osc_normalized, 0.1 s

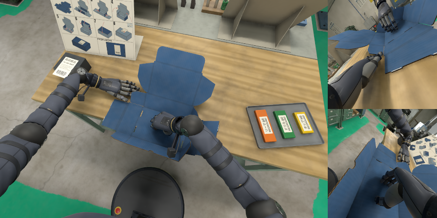R 416 2 868, 0 0 -100, 22 98 0, 42, tips 15 18 125, 21 75 126, 4 76 125, -12 76 122, -28 78 109. L 546 259 813, 5 -26 -96, -19 95 -27, 28, tips 56 -104 74, 26 -141 101, 4 -154 101, -17 -145 97, -40 -122 86. Base. Camera 254 -60 1527, 37 11 -92, 28 -96 -1

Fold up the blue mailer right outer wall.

[0.000, 0.000, 0.000, 0.000, 0.000, 0.000, 0.15, 0.000, 0.000, 0.000, 0.000, 0.000, 0.000, 0.000, 0.000, 0.000, 0.000, 0.000, 0.000, 0.000, 0.000, 0.000, -0.019, -0.001, 0.019, 0.000, 0.000, 0.000, 0.41, 0.000, 0.000, 0.000, 0.004, -0.005, -0.008, 0.000, 0.000, 0.000, 0.000, 0.000, 0.000, 0.000, 0.000, 0.000, 0.000, 0.000, 0.000]
